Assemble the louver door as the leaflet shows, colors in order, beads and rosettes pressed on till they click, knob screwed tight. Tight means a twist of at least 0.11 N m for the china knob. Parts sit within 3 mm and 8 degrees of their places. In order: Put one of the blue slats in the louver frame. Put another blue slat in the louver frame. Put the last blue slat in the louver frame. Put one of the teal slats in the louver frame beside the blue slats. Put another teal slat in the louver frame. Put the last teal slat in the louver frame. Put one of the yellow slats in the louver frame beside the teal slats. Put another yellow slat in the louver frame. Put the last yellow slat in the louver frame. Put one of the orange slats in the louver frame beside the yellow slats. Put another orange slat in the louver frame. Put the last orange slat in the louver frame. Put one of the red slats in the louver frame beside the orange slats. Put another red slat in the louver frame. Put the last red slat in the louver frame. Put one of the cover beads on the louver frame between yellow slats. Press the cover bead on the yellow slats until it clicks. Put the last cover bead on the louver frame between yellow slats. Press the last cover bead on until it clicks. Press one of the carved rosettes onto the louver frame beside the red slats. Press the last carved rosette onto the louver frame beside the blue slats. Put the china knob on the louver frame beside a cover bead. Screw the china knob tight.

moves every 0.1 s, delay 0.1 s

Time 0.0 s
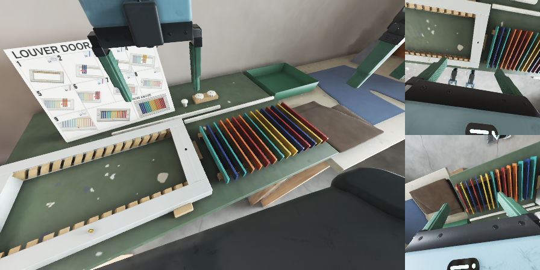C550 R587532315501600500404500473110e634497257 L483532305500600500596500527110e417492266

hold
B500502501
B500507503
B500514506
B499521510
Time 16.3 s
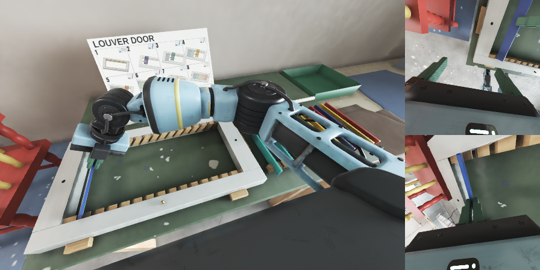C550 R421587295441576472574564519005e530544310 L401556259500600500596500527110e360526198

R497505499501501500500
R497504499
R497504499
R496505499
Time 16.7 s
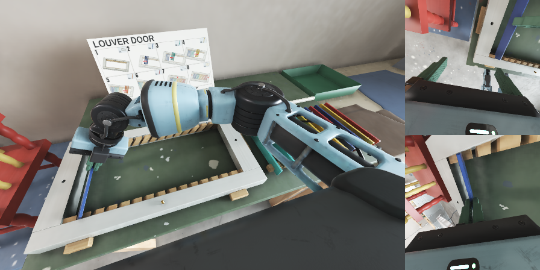C550 R419589294441576474574564519005e528545310 L401556259500600500596500527110e360526198

R496505499
R497504499
R497504499
R497504499
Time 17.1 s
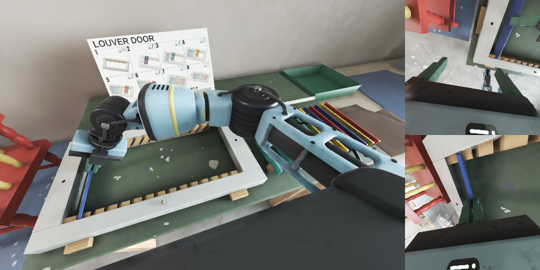C550 R418591293441576474574564519005e527546309 L401556259500600500596500527110e360526198

R496505499
R496505499
R497504499
R498503500
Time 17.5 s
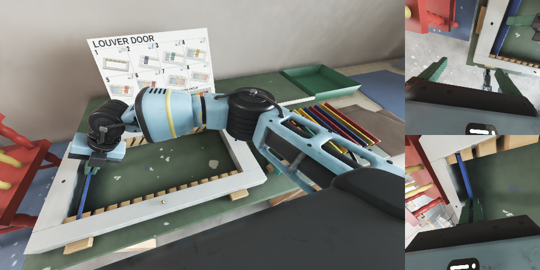C550 R416593293441576474574564519005e525547308 L401556259500600500596500527110e360526198

hold
hold
hold
R500500500500500500511
hold
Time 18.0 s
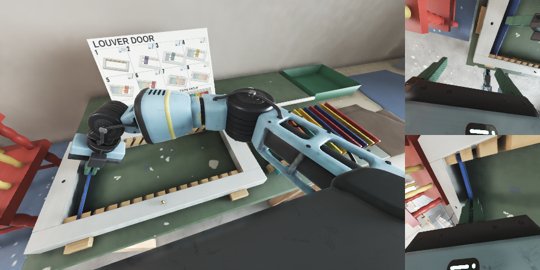C550 R416593293441576474574564519007e525547308 L401556259500600500596500527110e360526198

hold
hold
R503496501
R511486504
R523479509
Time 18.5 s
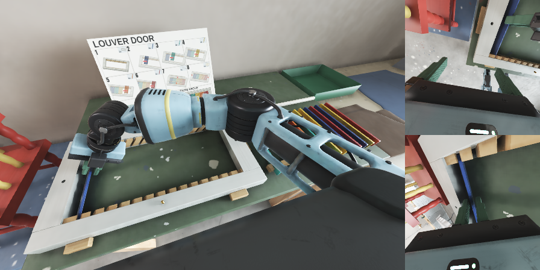C550 R417592293441576474574564519016e527546309 L401556259500600500596500527110e360526198

R539478513501500498500
R552483515502500496500
R559492515502500494500e550484515
R563498515501500493500e554487512
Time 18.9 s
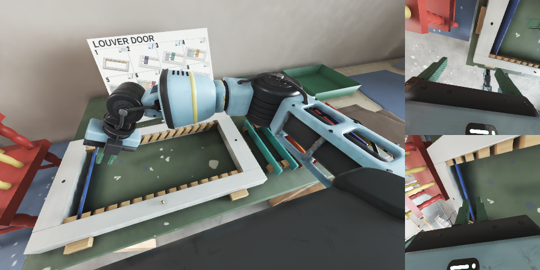C550 R435584299443579476577561520016e546539316 L401556259500600500596500527110e360526197

R565500516502500493500
R565501516502500493500
R564499515502500493500
R565500515502500493500
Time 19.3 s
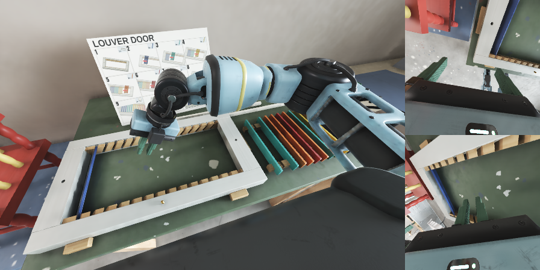C550 R464583306451585479582552522016e570535318 L401556258500600500596500527110e360526197

R564500516502500493500
R564499516502499493500e553492488
R564499515502499494500e549493485
R565499516502500493500e548495482
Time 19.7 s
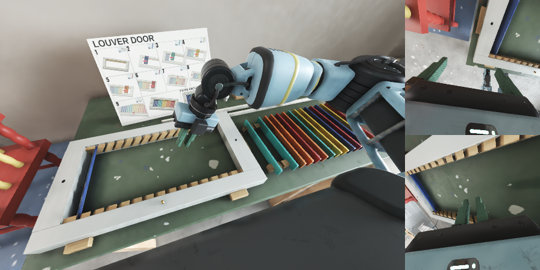C550 R492583312459590483587544524016e593533313 L401556259500600500596500527110e360527198

R566501516502500493500e548497478
R565498517502500493500
R566500516502500493500
R565500516502500493500
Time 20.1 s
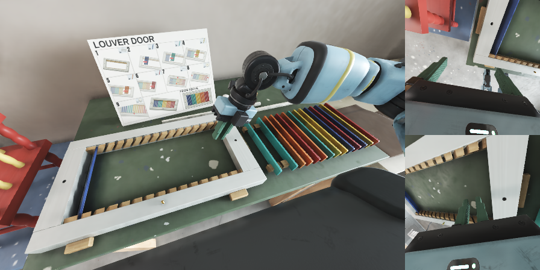C550 R520583319468594486591534525016e613533302 L401556259500600500596500527110e360526197

R565500516502500493500
R565499516502500493500
R565499516502500493500
R565499516503500493500e524498473
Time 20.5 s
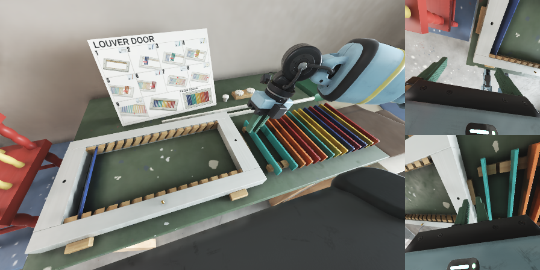C550 R549582326477597489593525526016e627534289 L401556259500600500596500527110e360526197

R565499516503500493500
R564498516502500493500
R564499516502500493500
R565499516502500493500
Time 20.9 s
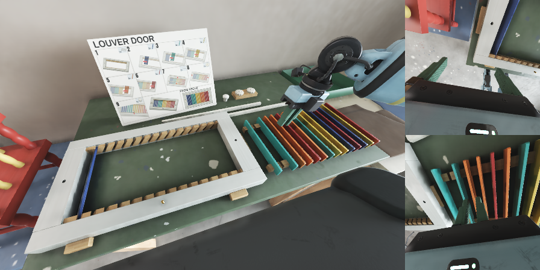C550 R577581332487599492595515527016e635534278 L401556259500600500596500527110e360526198

R565499515503500493500
R563499515503500493500
R560499515502501493500
R550503513502501494500
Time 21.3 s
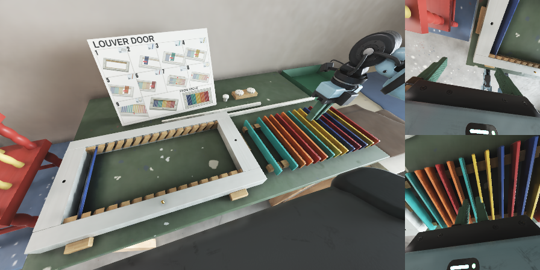C550 R602581338495600496596506527016e639535272 L401556259500600500596500527110e360526198

R532509509502500496500
R515511505
R505507502
R501502501500500499500
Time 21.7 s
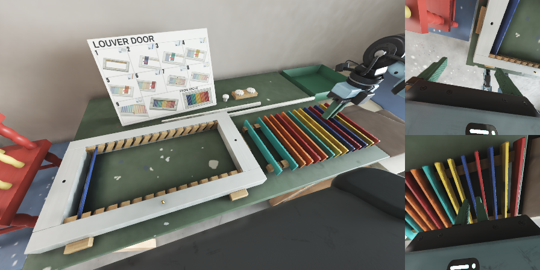C550 R617584342500600497596500527016e640535270 L401556259500600500596500527110e360526197

R500500500
hold
R500504500
R499513501
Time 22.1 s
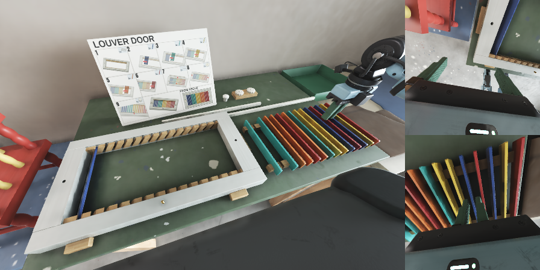C550 R617584342501600497596500527016e640536270 L401556259500600500596500527110e360526198

R499520501
R498521500
R499515500500500501484
R500507500
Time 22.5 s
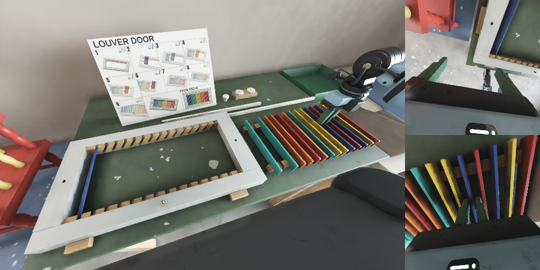C550 R617591342501600497596500527016e640536270 L401556259500600500596500527110e360526197

hold
hold
R500495500
R500485500
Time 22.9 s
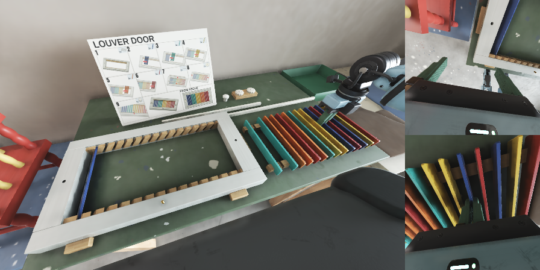C550 R617593342500600497596500527005e640537270 L401556259500600500596500527110e360526198

R496474499
R489464496499500501500
R474467493499500503500
R454483490498500505500e496494508 Le501500500
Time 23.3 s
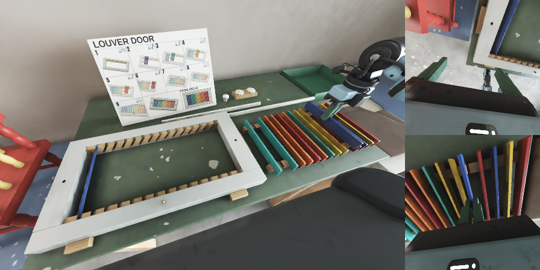C550 R613580341499600497596502526005e639535271 L401556259500600500596500527110e360526198

R441497486497500506500e494495511
R437501485497499506500e492497515
R437502485497500507500e491498516
R437502485497500507500e489498519
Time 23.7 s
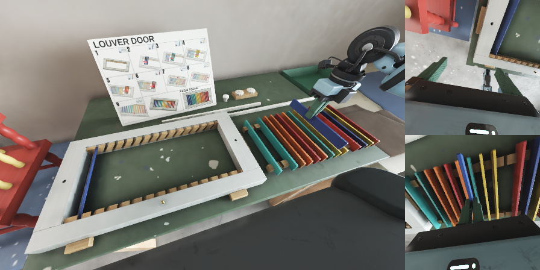C550 R588579335491599494596510527005e636533277 L401556259500600500596500527110e360526198

R437502485498500507500e487497521
R436501485498500507500e484497523
R436500485497500508500e480498525
R436501485497500508500e477498527
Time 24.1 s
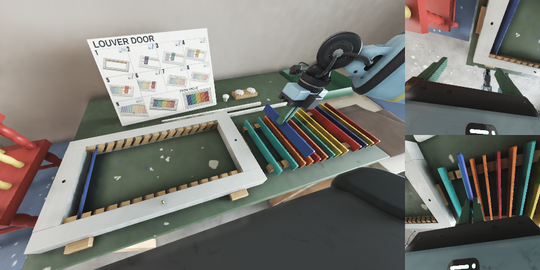C550 R560579328481598490594521526005e629532288 L401556259500600500596500527110e360526198

R437501485498500507500e475498527
R437501485498500507500e472497527
R437501485497500507500
R436501485497500507500
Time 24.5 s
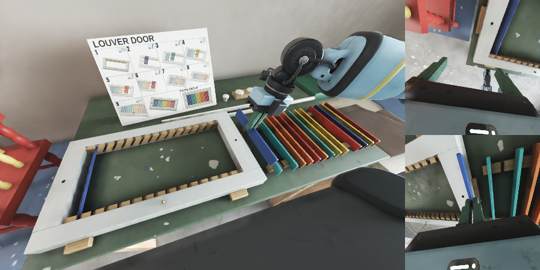C550 R532580322472595487592531525005e616531300 L401556259500600500596500527110e360526198

R437502485498500507500
R437500485498500508500e459501524
R437500485498500508500e456501522
R436500485498500507500e454502520
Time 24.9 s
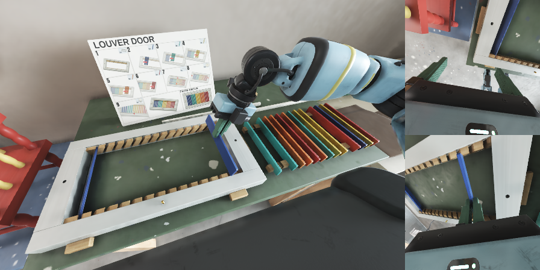C550 R505580315462591483588541524005e598532311 L401556259500600499596500527110e360526198

R436500486498500507500e453502517
R437501486498500507500
R437501485498500508500
R437500486498500508500
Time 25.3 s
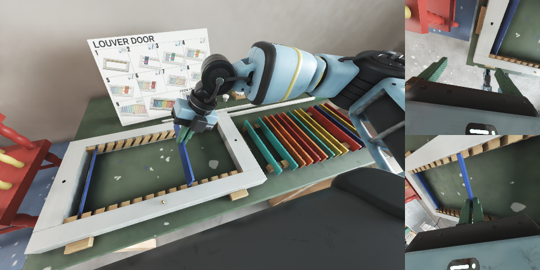C550 R477580309454586480584550522005e576533317 L401556259500600499596500527110e360526198

R437500486498500507500
R436500486498500507500
R438501486498500507500e448506496
R442502487498500507500
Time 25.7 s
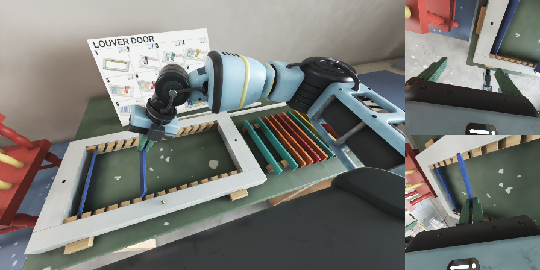C550 R450580302446581476578559520005e553537317 L401556259500600500596500527110e360526198

R452504489499501506500
R468509492
R482510496500500502500
hold
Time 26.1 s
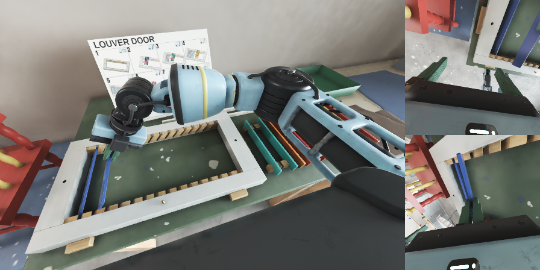C550 R433583298441577475575564519005e541540315 L401557259500600500596500527110e360526198

hold
R500500501
hold
R499501499
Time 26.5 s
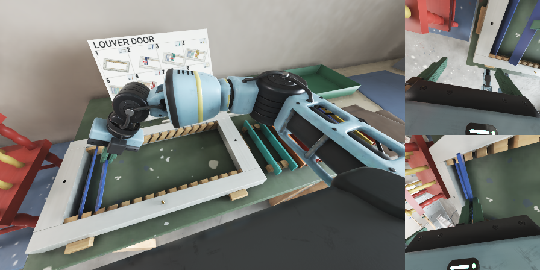C550 R431584298440576475574564519005e540541315 L401556259500600500596500527110e360526198

R499502499
R498503499
R497503499
R497504499
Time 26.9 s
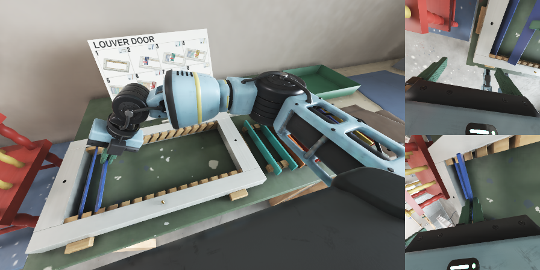C550 R430585297440576475574564519005e539542314 L401556259500600500596500527110e360526198

R496504499
R496504500
R496504501501501500500
R497504500502502500500
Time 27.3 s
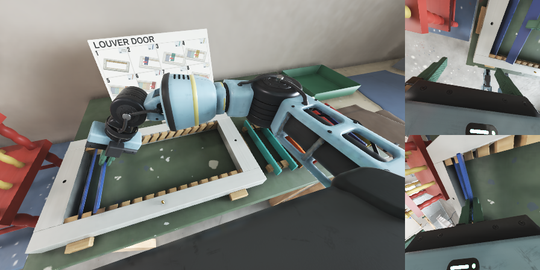C550 R428587297440576475574564519005e537543314 L401556259500600500596500527110e360526198

R498504499502502501500
R497505499502501501500
R497504499502501500500
R497504498501501500500
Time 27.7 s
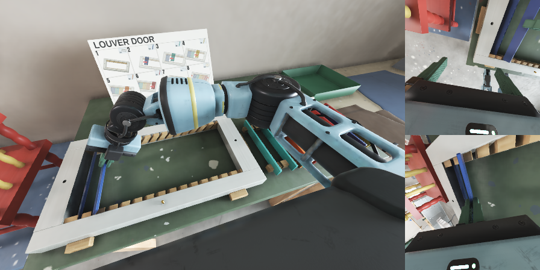C550 R427589297439576479574564519005e537542313 L401556259500600500596500527110e360526198

R496504498
R496505499
R497504500
R497504499
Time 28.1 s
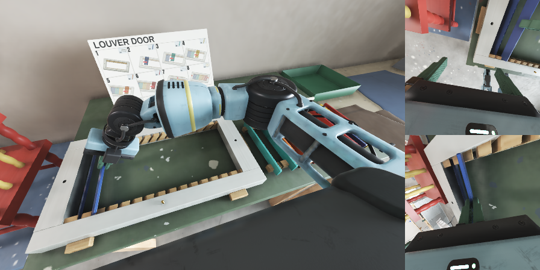C550 R425591296439577480574564519005e535543313 L401556259500600500596500527110e360526198

R497504499
R496505499
R496505499
R497504499
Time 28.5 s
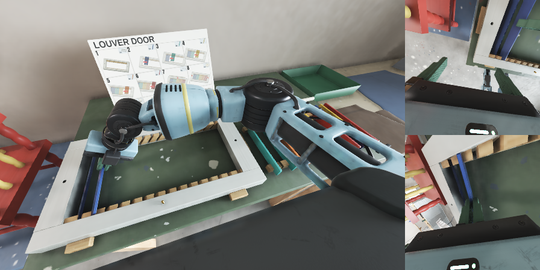C550 R424593296439577480574564519005e533545312 L401556259500600500596500527110e360526198

R497504499
R496504499
R497504499
hold
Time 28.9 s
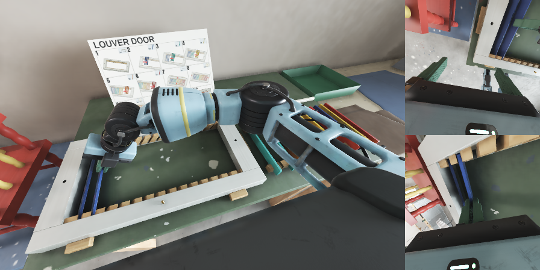C550 R423594295439577480574564519005e532545311 L401556259500600500596500527110e360526198

hold
R500500500501500500511
hold
R500500500500500500500
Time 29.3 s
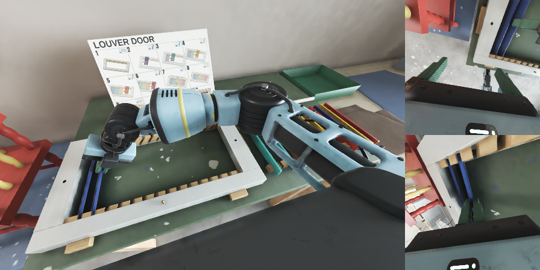C550 R422595295439577481574564519016e532545311 L401556259500600500596500527110e360526198

hold
R500499500
R505493502
R513484504
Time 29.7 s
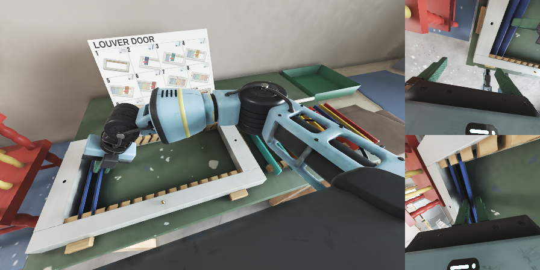C550 R422594295439577480574564519016e532545311 L401556259500600500596500527110e360526198

R527478508500500499500
R542478511500500498500
R553485514501500496500e547483513
R559494515501500494500e551486510
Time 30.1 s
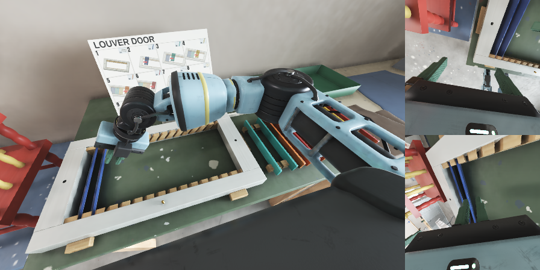C550 R440585300441579482576562520016e548538317 L401556259500600500596500527110e360526197

R562499516501500493500e552490506
R562499516501500494500e552492502
R563500515501499494500
R563500515502499493500
